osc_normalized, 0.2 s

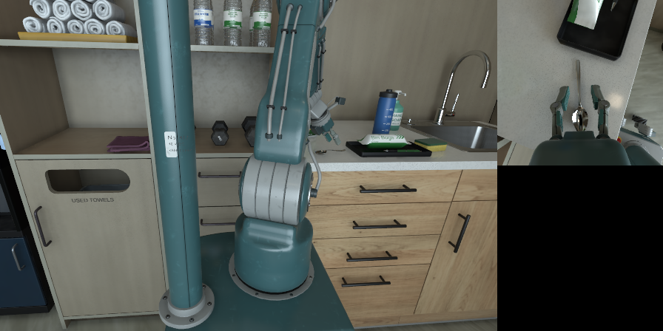R 480 -288 48, 23 -61 -76, -93 -37 2, 33. Base. Camera -404 93 311, 92 -9 -37, -9 -100 2

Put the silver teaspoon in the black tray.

[0.018, -0.018, -0.092, -0.013, -0.002, -0.001, 0.07, 0.000, 0.000, 0.000]
